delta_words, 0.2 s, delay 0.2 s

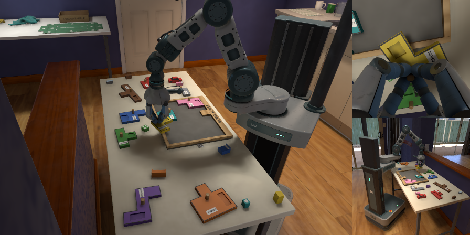R -66 624 917, 0 100 0, -64 0 -77, 7, tips 0 -13 156, 12 0 157, 0 13 156, -15 0 157. Base. Camera 729, 1 56 83, 100 -3 0

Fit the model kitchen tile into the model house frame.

R right 13 down 1 away 33 ccw 31 close 7t500519488i470500479m500471480r530500479 B500500500
